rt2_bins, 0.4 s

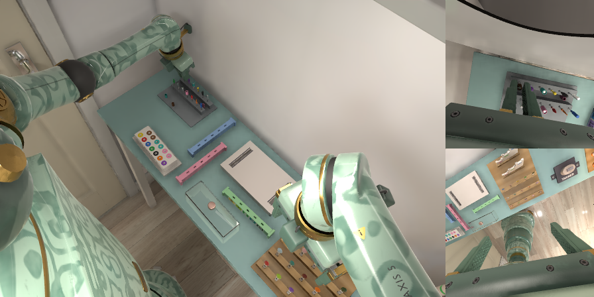R 398 -107 368, 0 0 -100, 0 -100 0, 110. L 486 555 54, 20 4 -98, 24 -97 1, 11. Base. Camera 211 -181 932, 25 43 -87, 88 -48 1

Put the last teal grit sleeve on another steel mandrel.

0 128 128 128 128 128 128 0 128 128 133 128 128 128 203 128 128 128
